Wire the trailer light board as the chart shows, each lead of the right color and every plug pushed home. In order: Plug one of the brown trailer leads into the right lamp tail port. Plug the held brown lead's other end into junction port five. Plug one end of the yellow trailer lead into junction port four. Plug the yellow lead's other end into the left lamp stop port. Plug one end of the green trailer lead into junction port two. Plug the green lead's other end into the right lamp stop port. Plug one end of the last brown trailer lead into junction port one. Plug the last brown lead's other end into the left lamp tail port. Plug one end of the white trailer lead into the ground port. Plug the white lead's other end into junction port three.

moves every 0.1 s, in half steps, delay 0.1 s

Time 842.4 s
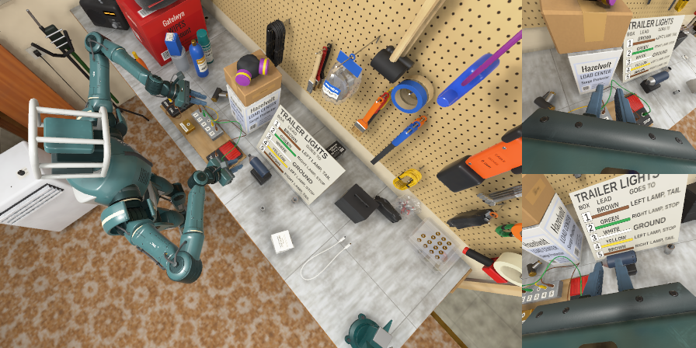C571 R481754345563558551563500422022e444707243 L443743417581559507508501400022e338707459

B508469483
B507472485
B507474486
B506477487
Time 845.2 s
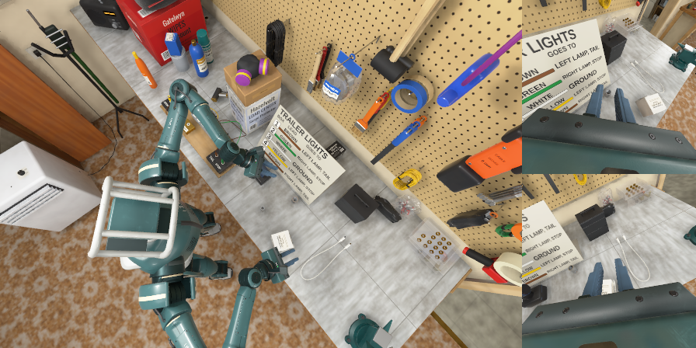C571 R536754251575558532539500408022e472707163 L520743332579559484480501402022e431707400

B526463477
B525464478
B524466479
B522468481
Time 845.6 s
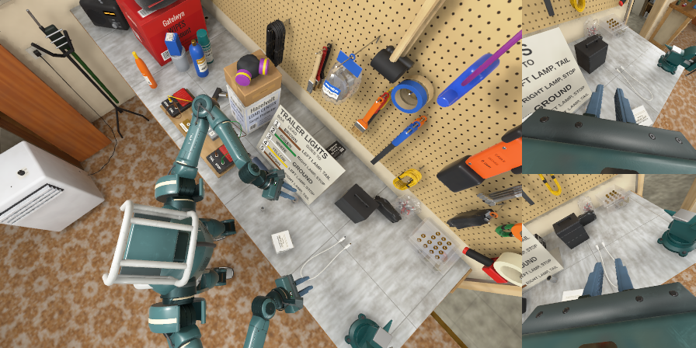C571 R548754227577558526532500405022e478707144 L537743308578559479473501404022e453707383

B520471482
B518473484
B517476486
B515479488
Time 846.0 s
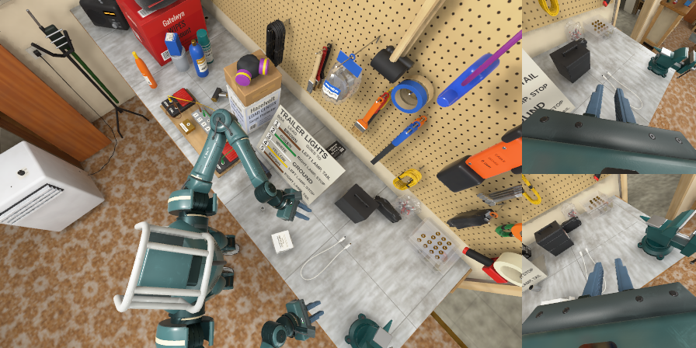C571 R556754207579558522527500404022e481707128 L549743289577559475468501405022e470707368

B512483490
B509487492
B506491494
B504495496
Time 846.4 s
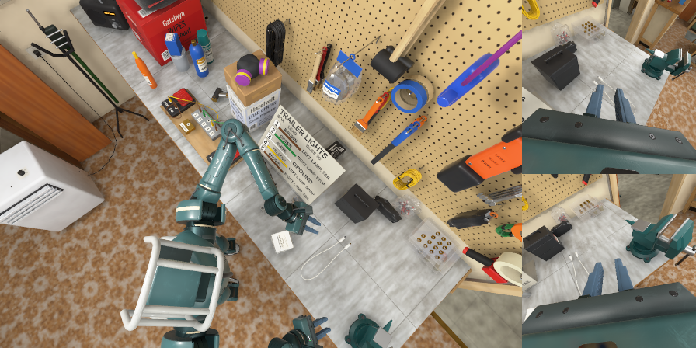C571 R560754195579558520524500403022e483707119 L556743277576559472465501406022e479707359

hold
hold
hold
hold
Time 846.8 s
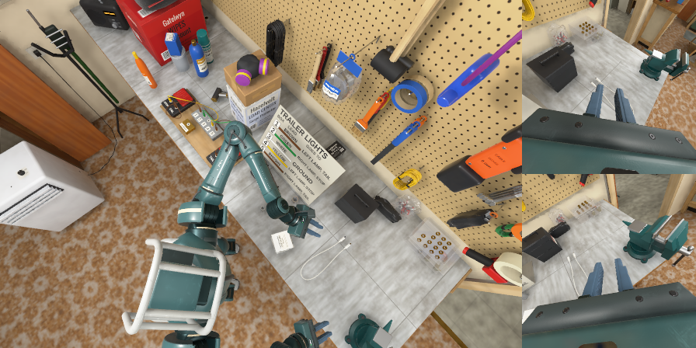C571 R561754193579558519523500403022e483707117 L558743275576559472464501407022e481707358

hold
hold
hold
L501506496510508502508
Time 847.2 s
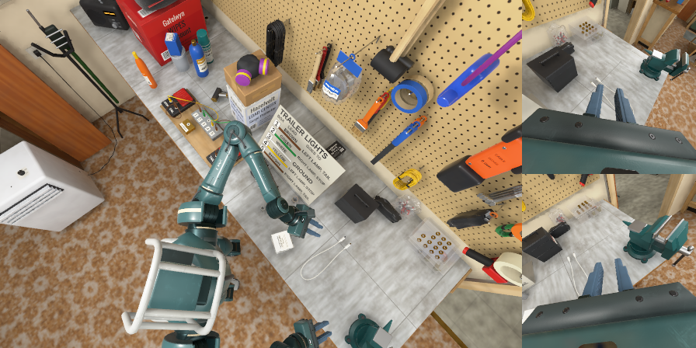C571 R560754193579558519523500403022e483707117 L557743275576559471464501407022e481707358

L503516492520518503500
L508524491530528505500
L510532489537534506500
L512536490541536507500
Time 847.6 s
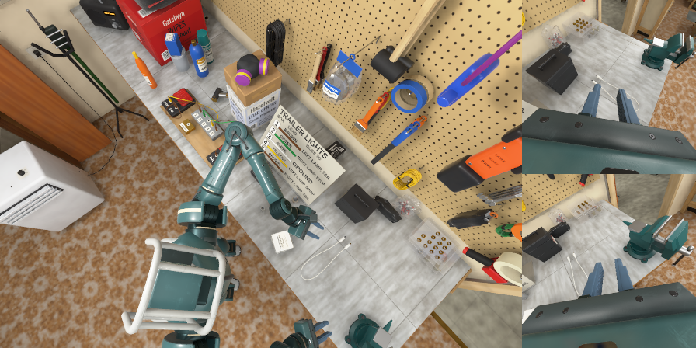C571 R560754193579558519523500403022e483707117 L558746274571564471453512413030e483705356

L514540490541536507500
L517542493542538505500e534482465
L523546496542538505500e537482461
L529552497542536505500
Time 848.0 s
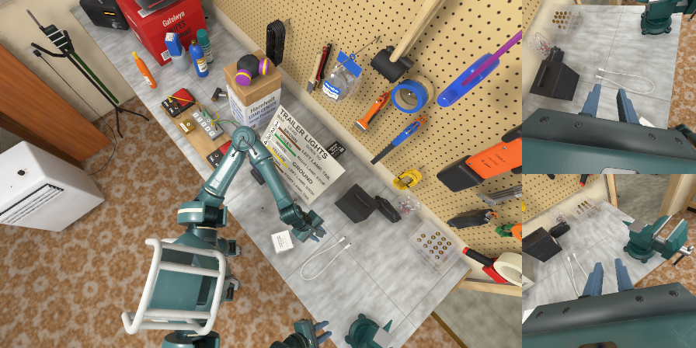C571 R560754193579558519523500403022e483707117 L561755272559577475430533437030e490701349

L531554499542536505500
L534556502541538507500
L540556503542538505500
L542556503540538505500
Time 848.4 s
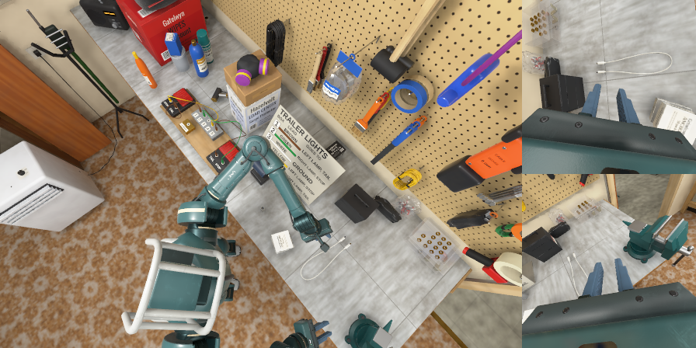C571 R560754193579558519523500403022e483707117 L568767271549586485415544471030e500700340

L544556505540538505500e548530457
L546554505540538505500e546534455
L548552506540538505500
L550550506542538505500
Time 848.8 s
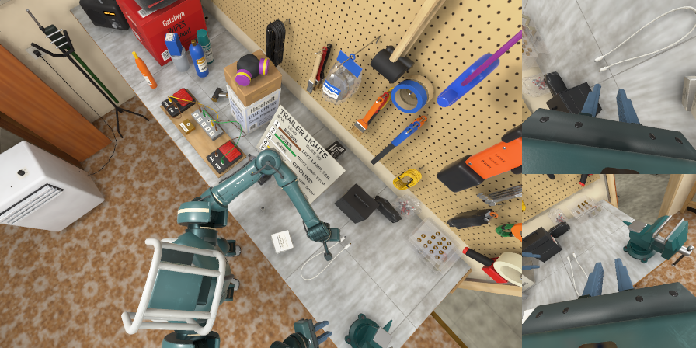C571 R560754193579558519523500403022e483707117 L578779272543590498410543510030e510705329

L550548504542538503500
L550546504540540505500e534544451
L550542504540540505500e532550453
L550540506540538505500
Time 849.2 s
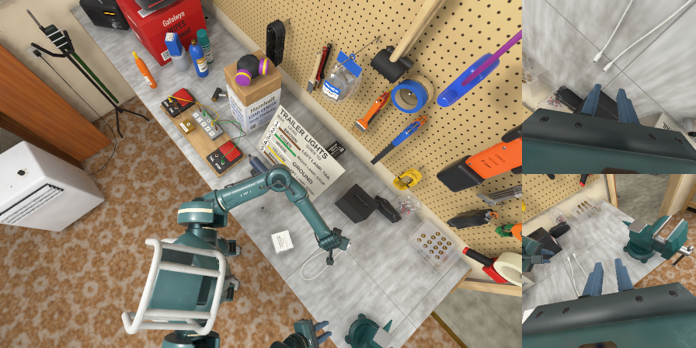C571 R560754193580558519523500403022e483707117 L588790273541590514417530548030e519713317

L546536502540538505500e523542447
L538532500534534504500e519546459
L528530501528526505500
L520528501520518503500
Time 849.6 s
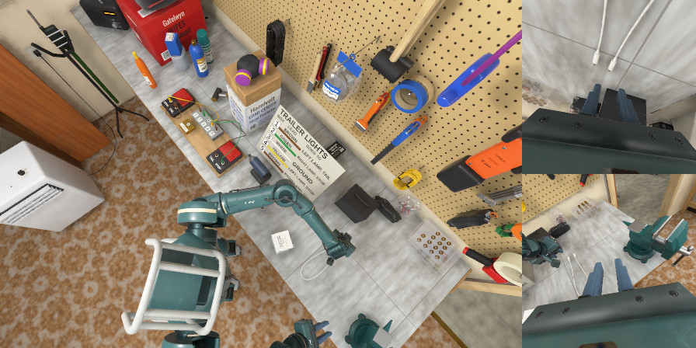C571 R560754193580558519523500403022e483707117 L598798273542586527434509574030e524723306

L512524498512512502500
L504514499506506501500
L500504500502502498500
hold
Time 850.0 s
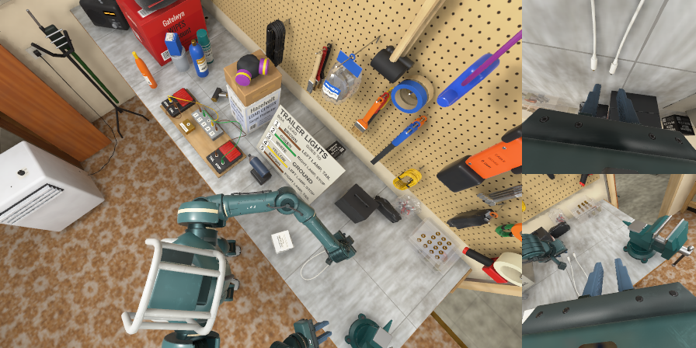C571 R560754193579558519523500403022e483707117 L601803273543584532441499581030e525727301

hold
hold
hold
L496520497
L492540497498502502500e504530503
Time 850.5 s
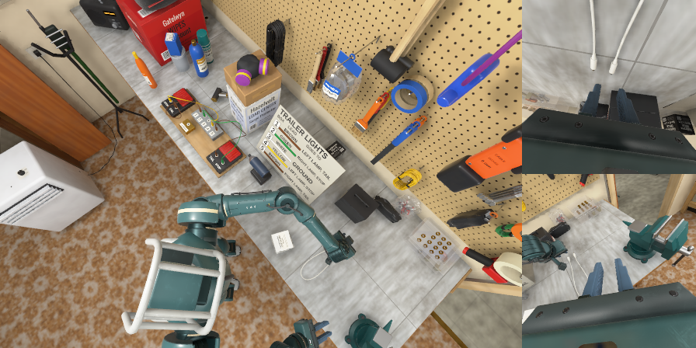C571 R560754193579558519523500403022e483707117 L601803273544584532442499581030e525727301

L494550497e501540506
L500546502500500500500e502538498
L500536500e503526494
L498524498e501518494
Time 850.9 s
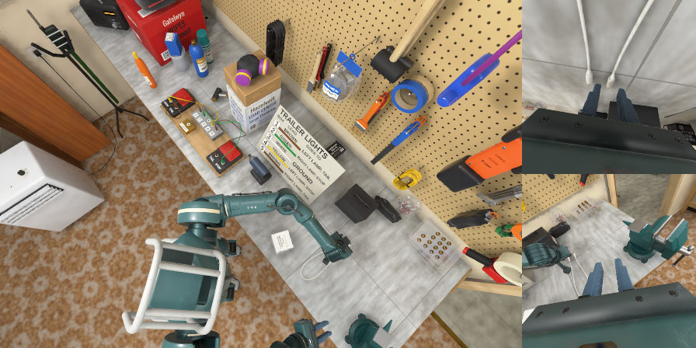C571 R560754193579558519523500403022e483707117 L600813273544584531442500581030e526734301

L500518500
L500514500
L500510500
L500512500500500500500
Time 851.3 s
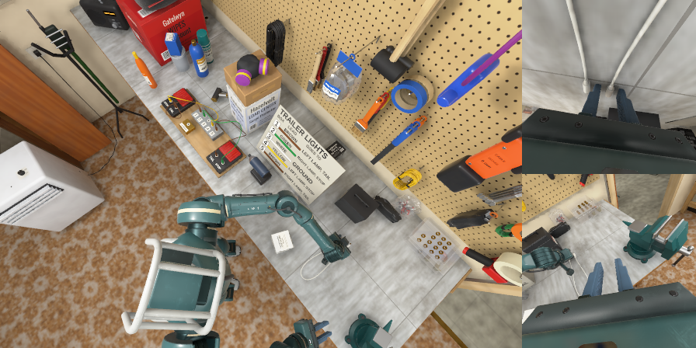C571 R560754193580558519523500403022e483707117 L600817273544584532442500581030e526737301

L500514500
hold
hold
L498508500500500502470
L498502500
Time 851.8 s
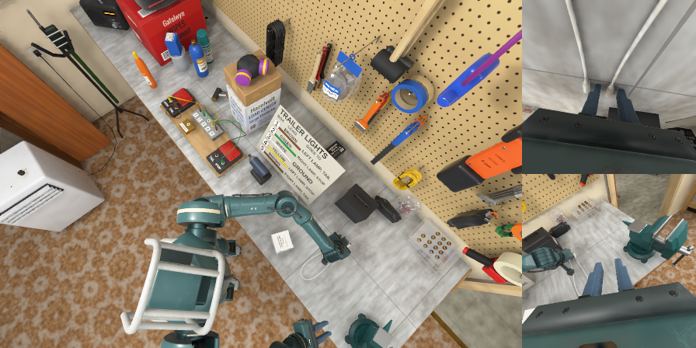C571 R560754193580558519523500403022e483707117 L600817273545584532442500581030e526737300

L498500500
L498500502500500500500
hold
L500500500
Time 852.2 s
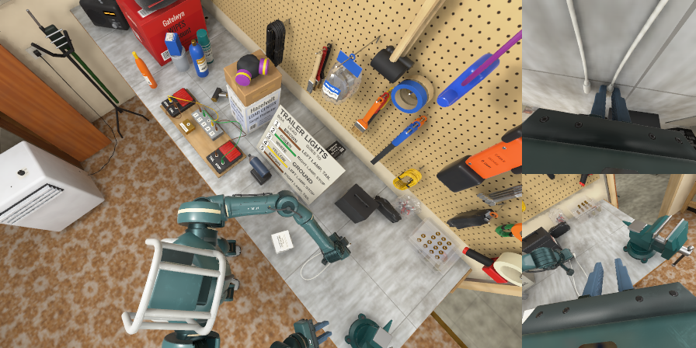C571 R560754193579558519523500403022e483707117 L600817273544584532442500581011e526737301

hold
hold
R517512517500488500518 L498476498496496501500
R535524534500474500500 L497452495488492500500
R549534547500464498500 L491436490476484500500
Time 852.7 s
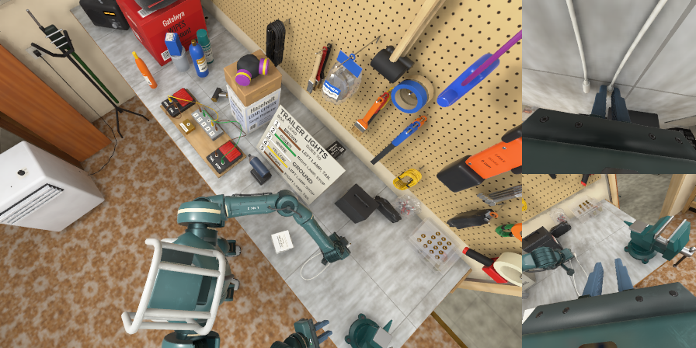C571 R562755195579558522527500404025e484707118 L599815273544584531441501581011e526736301

R554540555500460498500e542508527 L485436483465474502500
R548540552500462498500e543504531 L481436479457470503500
R537536545500468498500e538512527 L480442476455470501500
R526534539500474498500e535522522 L480442472457468501500
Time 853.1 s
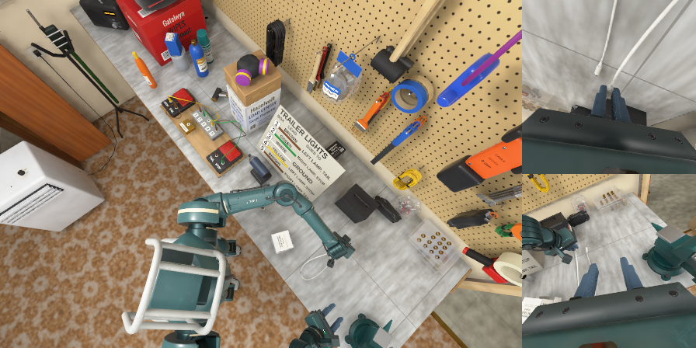C571 R573763206570557542552500415040e493709123 L597801269539591517428518567011e524728310

R520530536501476496500 L481440470457468501500
R515530533500480498500 L482434471457468501500
R509532532500484498500 L482430471457468501500
R505530529500486498500 L483420469457468501500
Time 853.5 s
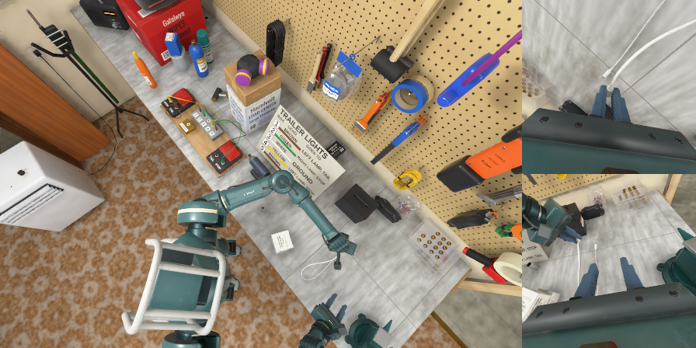C571 R577771214562557555567499425040e500712128 L592787263537593496415536539011e521723319

R502532527500486500500 L483414469457468501500
R497532528500488500500 L485408469457468501500e481472527
R495532528500492498500 L484404471457468501500e480468525
R494532525500494498500 L485396469459466501500
